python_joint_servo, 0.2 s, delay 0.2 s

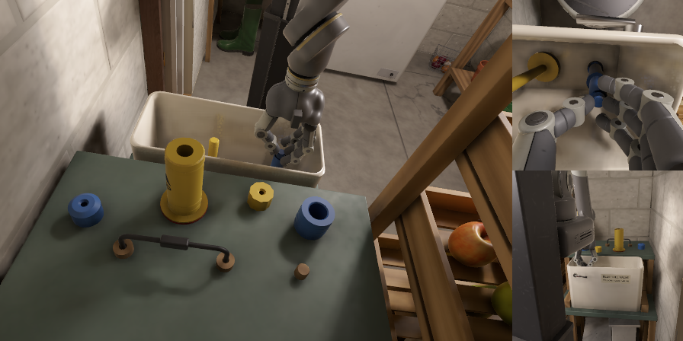R joints -19 47 -4 124 27 13 -124, 454 114 872, -1 4 -100, -28 96 4, 10, tips 0 -16 175, 30 8 177, 0 17 176, -30 8 177. Torso joints 909. Camera 980 145 1392, -64 -9 -76, -34 92 17
arm.servo_j([-0.324, 0.821, -0.075, 2.160, 0.478, 0.219, -2.166])
arm.gripper.move(0.010)
arm.move_thumb(0.000, -0.016, 0.175)
arm.move_index(0.030, 0.008, 0.177)
arm.move_middle(0.000, 0.017, 0.176)
arm.move_ring(-0.030, 0.008, 0.177)
torso.move(0.909)

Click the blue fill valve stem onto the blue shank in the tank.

arm.servo_j([-0.385, 0.751, -0.134, 2.160, 0.426, 0.315, -2.140])
arm.gripper.move(0.005)
arm.move_thumb(0.000, -0.014, 0.174)
arm.move_index(0.030, 0.009, 0.177)
arm.move_middle(0.000, 0.016, 0.176)
arm.move_ring(-0.030, 0.009, 0.177)
